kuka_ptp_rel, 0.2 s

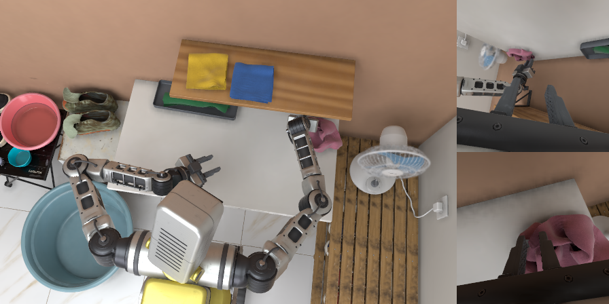R joints 67 34 -69 56 -136 61 31, 673 -340 828, 52 -22 -82, -11 -97 19, 20. L joints 73 40 -82 138 30 -59 57, 389 -20 986, 58 -64 -50, 75 66 3, 40. Torso joints 372. Base. Camera -19 -168 2320, 32 7 -94, 16 -99 -2

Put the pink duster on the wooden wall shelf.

R: PTP_REL {A1 0.02, A2 0.25, A3 0.10, A4 -0.04, A5 0.18, A6 -0.11, A7 -0.31}
R: GRIP(17.5)
